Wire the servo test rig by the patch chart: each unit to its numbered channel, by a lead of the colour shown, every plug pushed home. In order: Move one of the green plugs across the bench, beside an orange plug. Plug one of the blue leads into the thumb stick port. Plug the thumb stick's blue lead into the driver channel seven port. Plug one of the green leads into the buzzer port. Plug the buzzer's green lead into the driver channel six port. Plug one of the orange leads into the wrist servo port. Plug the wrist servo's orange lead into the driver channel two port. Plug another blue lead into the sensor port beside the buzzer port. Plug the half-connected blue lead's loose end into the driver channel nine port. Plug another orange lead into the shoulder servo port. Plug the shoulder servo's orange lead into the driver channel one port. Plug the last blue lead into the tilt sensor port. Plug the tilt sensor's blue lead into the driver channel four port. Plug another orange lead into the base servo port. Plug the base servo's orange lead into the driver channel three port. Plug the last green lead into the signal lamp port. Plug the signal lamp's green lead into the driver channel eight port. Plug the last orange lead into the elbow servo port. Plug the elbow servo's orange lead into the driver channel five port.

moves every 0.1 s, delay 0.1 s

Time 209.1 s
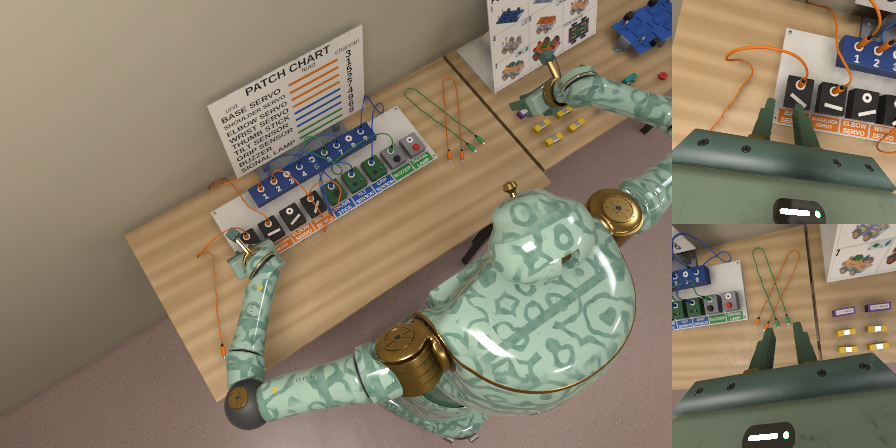C570 R616793444470587539579500561026e698747390 L441829353468588536585510551026e458768262

L489494449466506490500
L489498450465507486500
L489502451466507482500
L488505452468506480500
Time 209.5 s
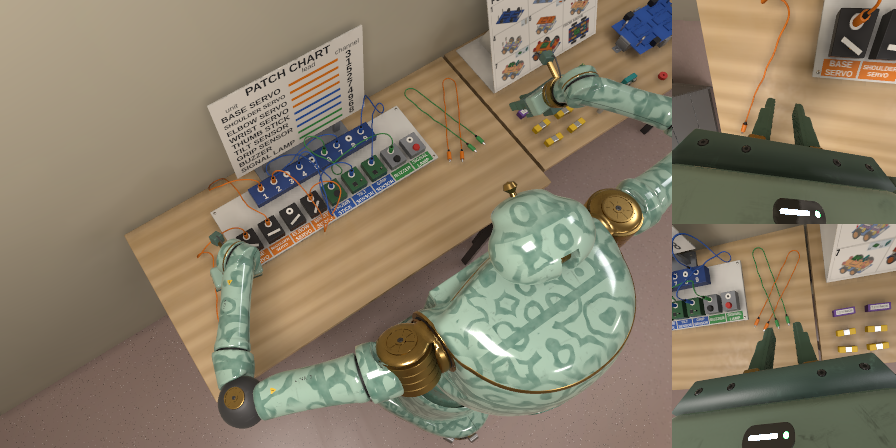C570 R616793444470587539579500561026e698747390 L437828332487599492592515536026e456764266

L488508453470505479500
L487512454470503479500
L487517456470501481500
L489519463470501485500
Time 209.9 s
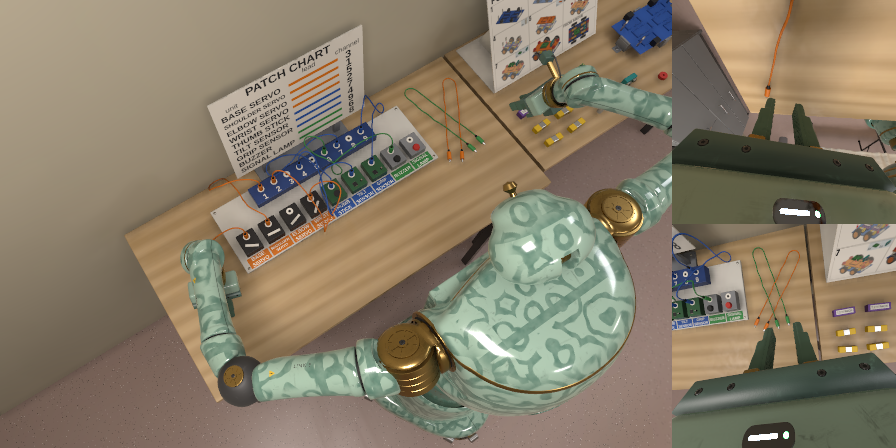C570 R616793444470587539579500561026e698747390 L431833312514586451596500528026e456768277

L493520471471502490500
L496517480475503494500
L498513488481504497500e510515540
L499508495487503499500e510509529
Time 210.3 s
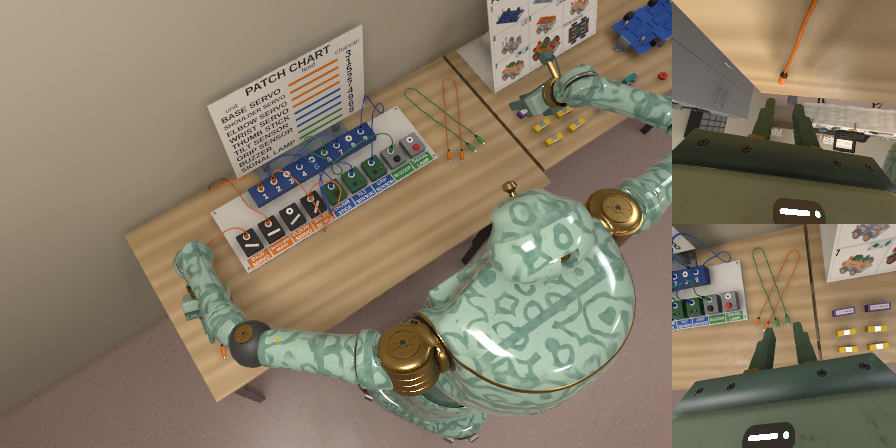C570 R616793444470587539579500561026e698747390 L429841303521561424597498525026e460775296

L499503499494502501500
L500500500
hold
hold
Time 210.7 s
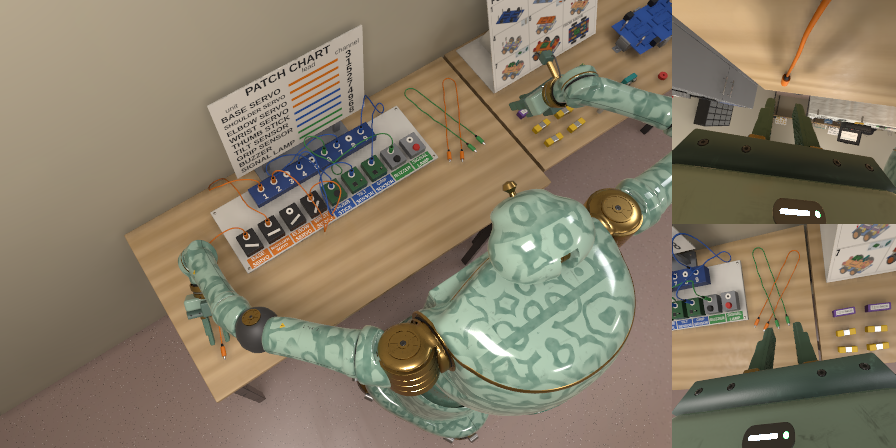C570 R616793444470587539579500561026e698747390 L429841303519557420597500524026e461776299

hold
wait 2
L500507495
L500514490500499500500
L501519490
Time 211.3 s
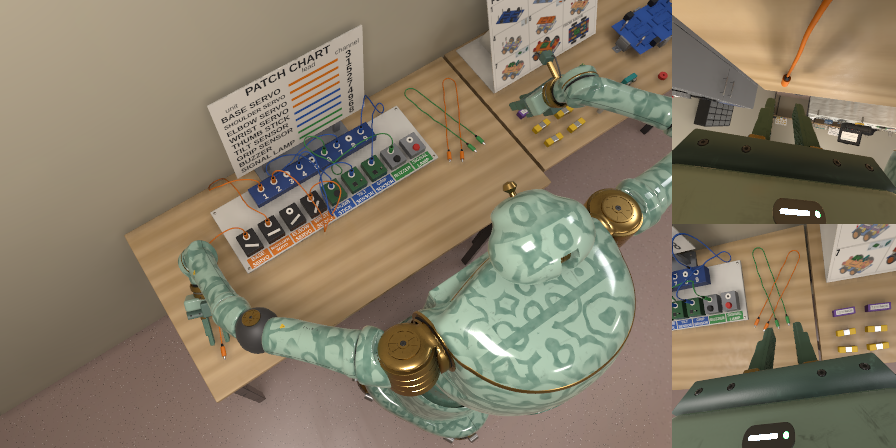C570 R616793444470587539579500561026e698747390 L429843302519557421597500524026e462778299

L501521494
L501518496
L500512496
L499506497
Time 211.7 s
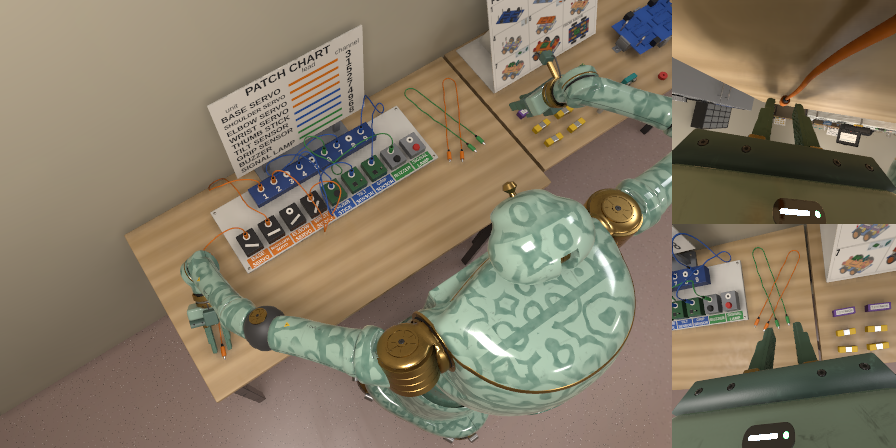C570 R616793444470587539579500561026e698747390 L429851299520557420597500525026e465783302

L500502499
hold
hold
L500501499500500499474
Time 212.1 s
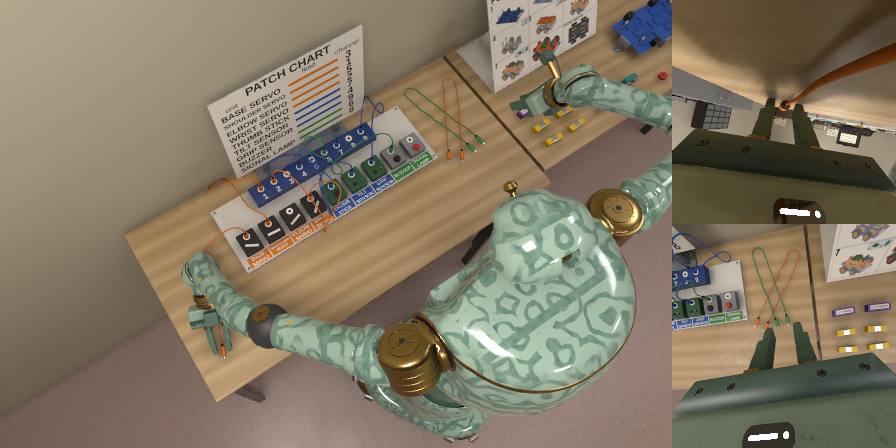C570 R616793444470587539579500561026e698747390 L429852299520557420597500525026e465783302

hold
L500500499501500500500
hold
hold
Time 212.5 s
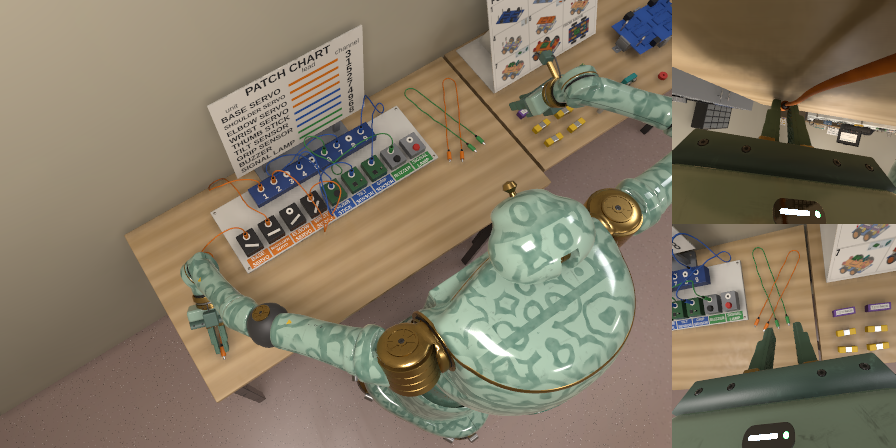C570 R616793444470587539579500561026e698747390 L429852299520557421597500525011e465783302

hold
L500490500505499498500
L500478502510497497500
L502465509516495497500
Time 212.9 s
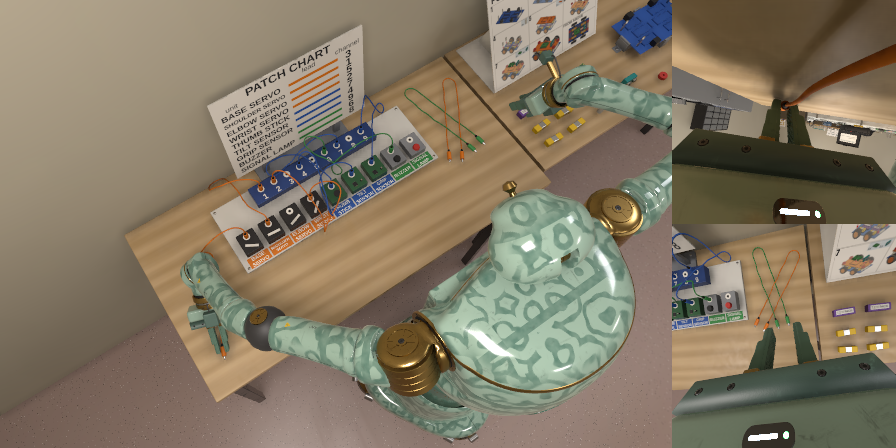C570 R616794444470587539579500561026e698747390 L429849299522561424597497525011e461779295

L506456518520495497500
L510455530521496500500
L513459541521496503500
L516465549519496505500
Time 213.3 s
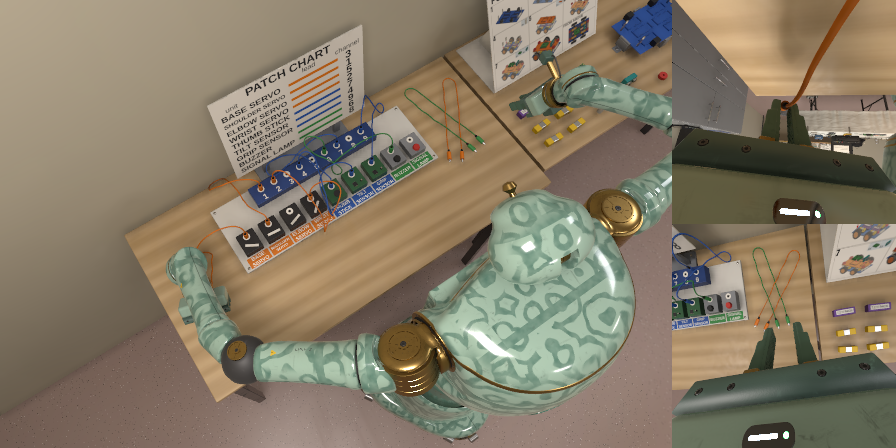C570 R616793444470587539579500561026e698747390 L432832309525580445595489528011e455765281

L516469553518496507500
L516472556517497508500
L516473557517497508500
L517475558516496508500
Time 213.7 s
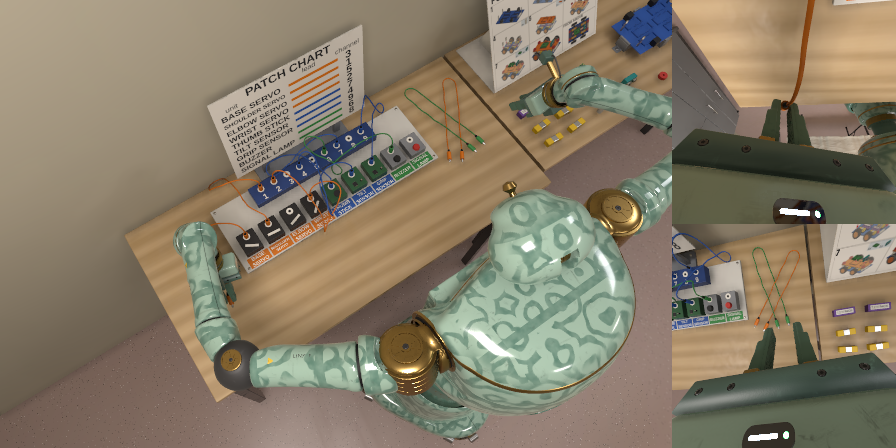C570 R616793444470587539579500561026e698747390 L438819331518593469595492530011e454760282

L517477559516496509500
L517481560517495510500
L518483560517495509500
L519486561517495508500
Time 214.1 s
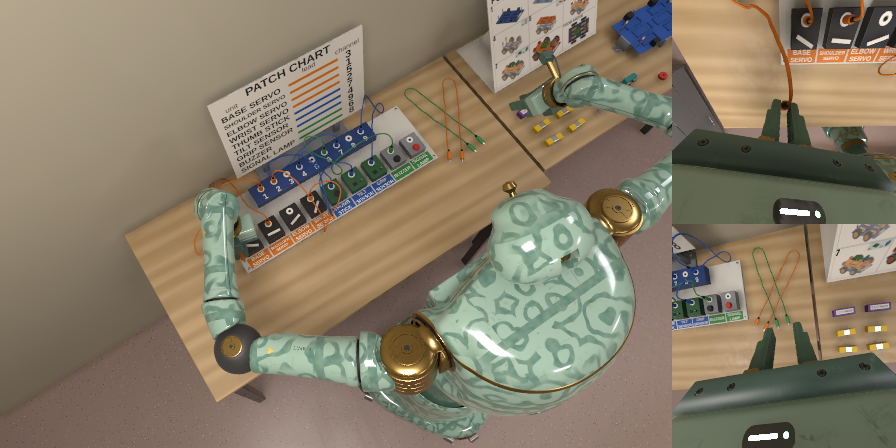C570 R616793444470587539579500561026e698747390 L446810356506599492594497535011e455760291

L519488562517495508500
L520492562517495508500
L521494562518494508500
L521495562518494507500
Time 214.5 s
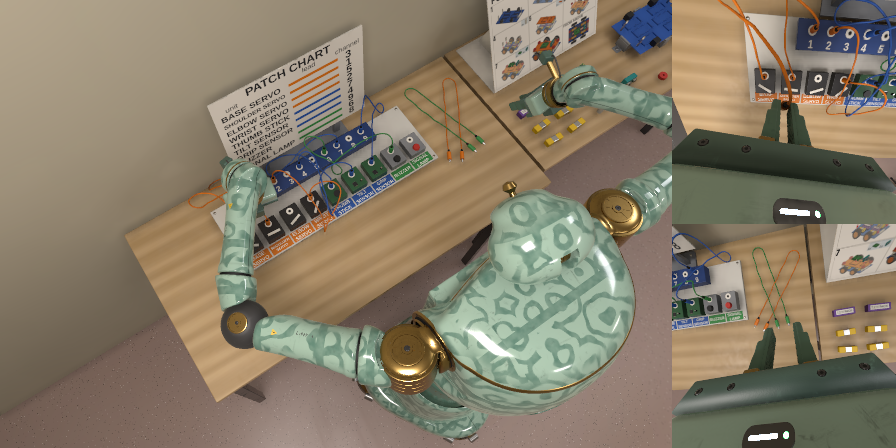C570 R616793444470587539579500561026e698747390 L454806383495599515591498541011e458762304

L521496561518495507500
L521504560517495507500
L520514556516494507500
L515530544513495508500
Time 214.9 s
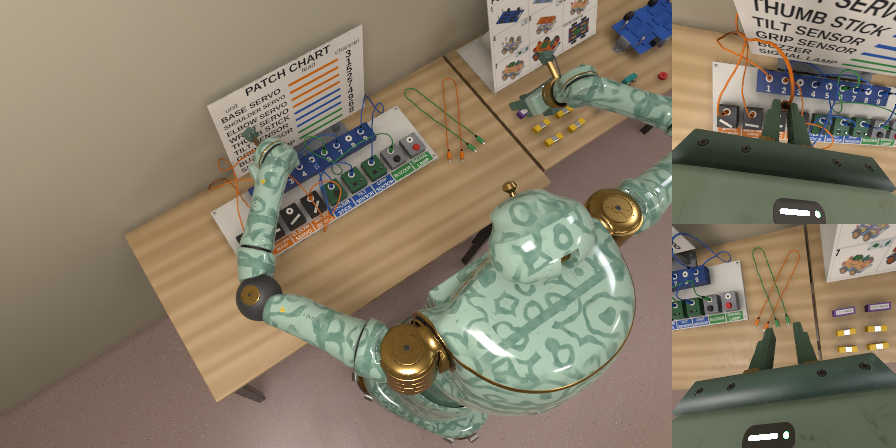C570 R616793444470587539579500561026e698747390 L463807408484591537587496548011e466767318

L509544529510495509500
L504550515507496508500
L502549505505498506500
L500540500503499504500
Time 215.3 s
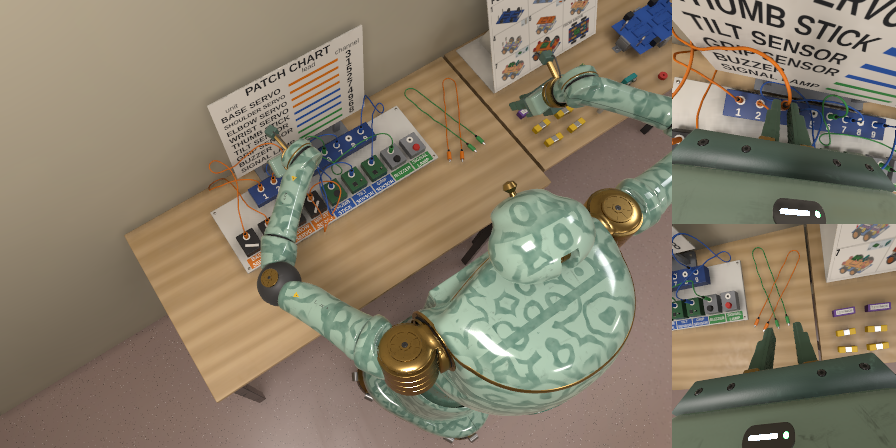C570 R616793444470587539579500561026e698747390 L467825420471584547584499554011e473779322

L500528498
L500515498
hold
hold
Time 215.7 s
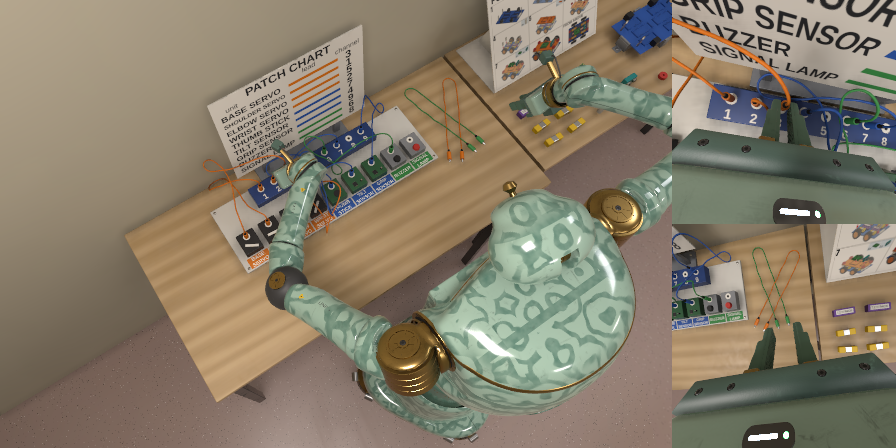C570 R616793444470587539579500561026e698747390 L467835420469582548584500554011e475782322

hold
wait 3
L499504499
L499509499501500500500
L500511500
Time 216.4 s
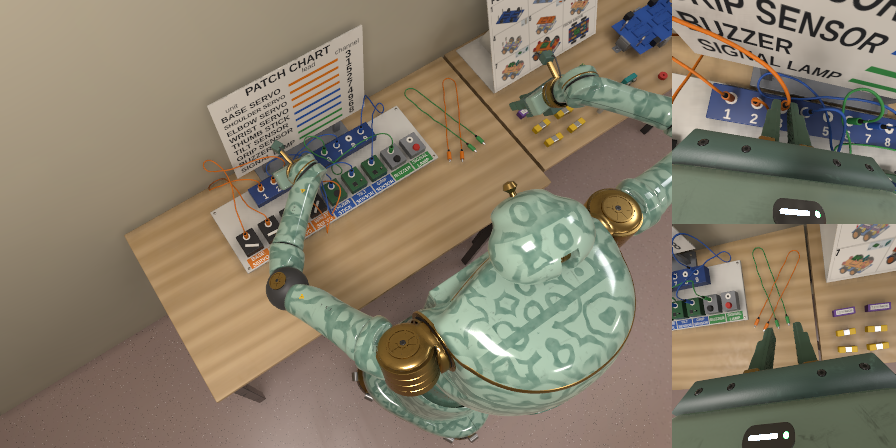C570 R616793444470587539579500561026e698747390 L466837419469582548584500554011e475783321

L501509500
L501509499
L500510499
L499511499
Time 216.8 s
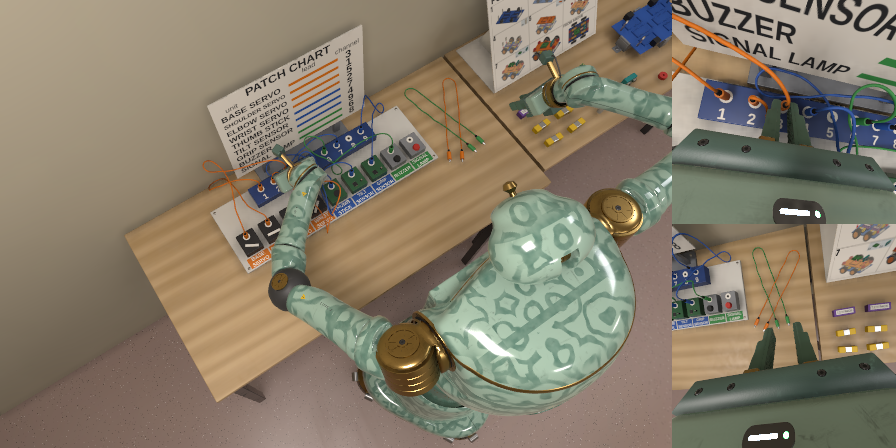C570 R616793444470587539579500561026e698747390 L467841419469581549584499554011e476785321

L500512499
L500511499
hold
hold
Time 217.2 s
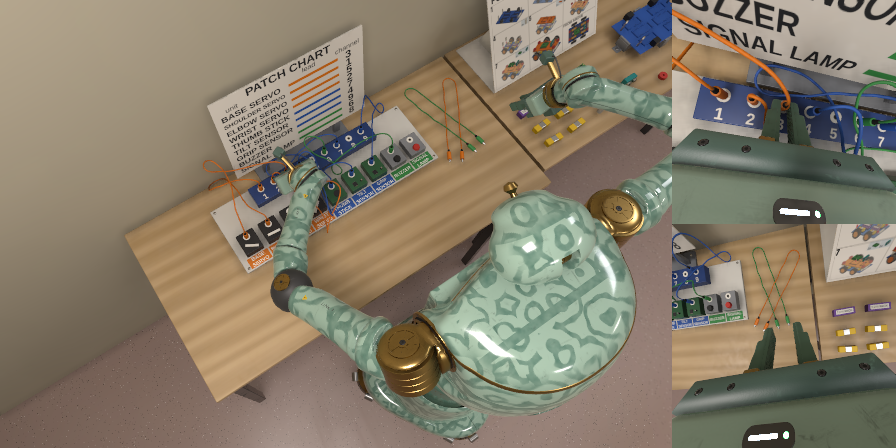C570 R616793444470587539579500561026e698747390 L467842420468581550584500554011e477786322

hold
L499502499
L500499499
L500499499499500500500
hold
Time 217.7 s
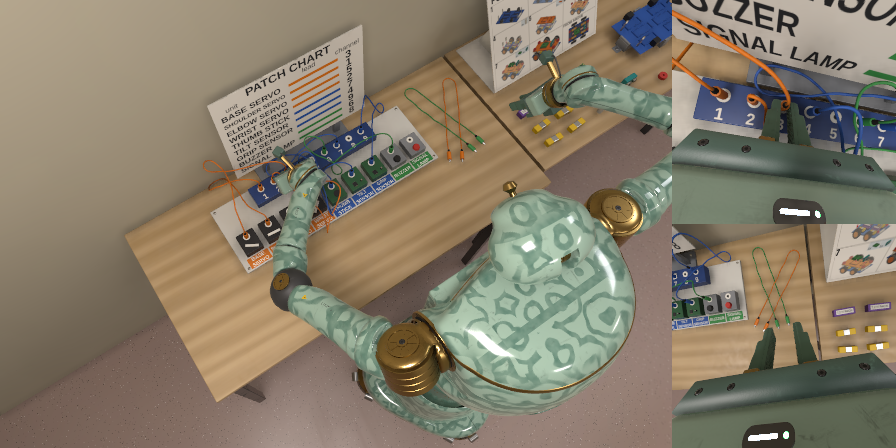C570 R616794444470587539579500561026e698747390 L467842420469582549584500554011e476785322

hold
hold
hold
hold
L500499499500500500515
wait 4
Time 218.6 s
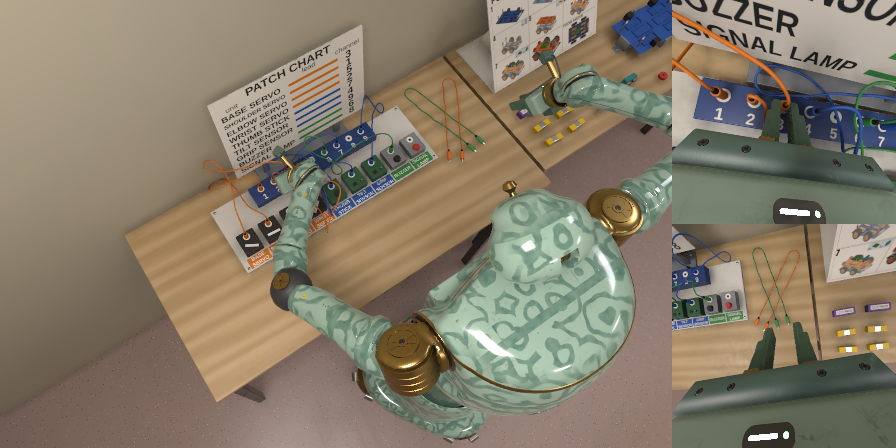C570 R616793444470587539579500561026e698747390 L467842420469581549584500554011e477785322

hold
hold
hold
L502492496
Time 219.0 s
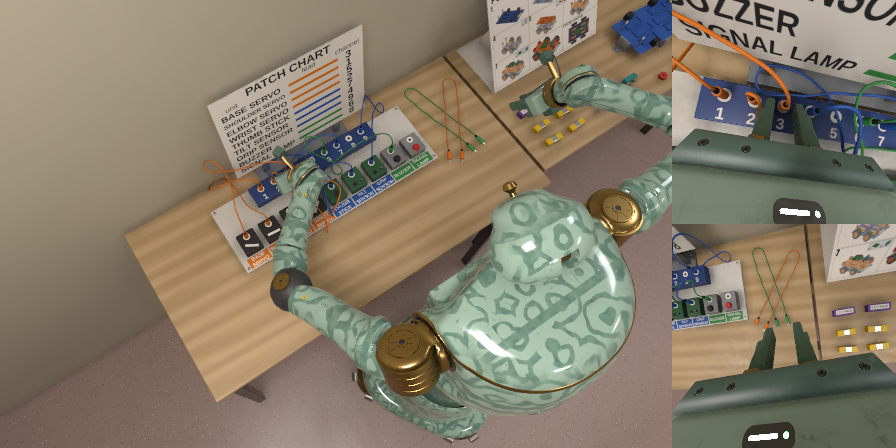C570 R616793444470587539579500561026e698747390 L467842419469581549584500554026e476785322

L506480490
L512467481e483489484
L519458471e479486479
L525456463
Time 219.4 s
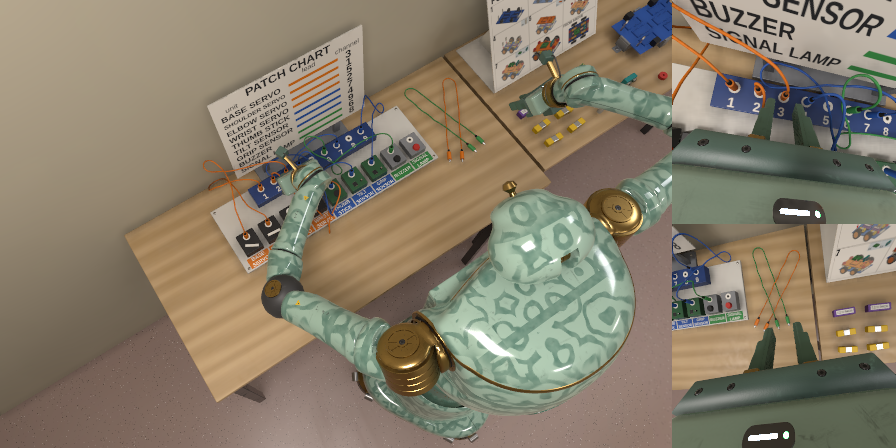C570 R616793444470587539579500561026e698747390 L471829412469581549584500554026e470782315

L529460457
L530468455
L530477455
L526485460
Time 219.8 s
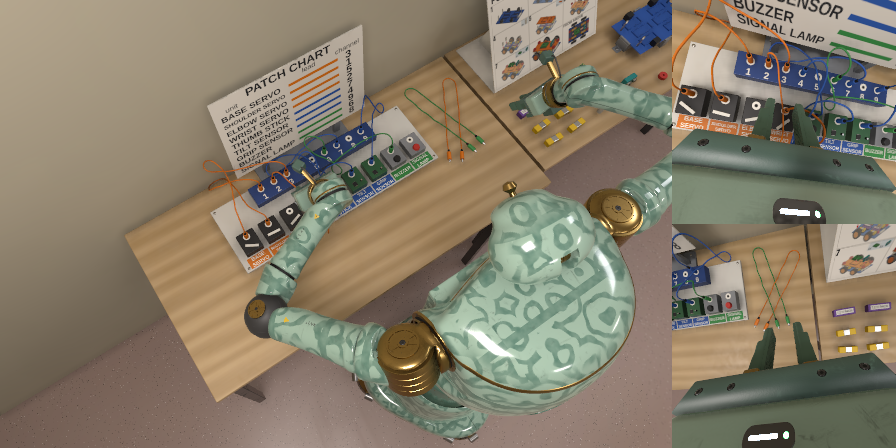C570 R616793444470587539579500561026e698747390 L484815393469581550584500554026e463778304

L520492469
L513497480
L506500492
L502501498
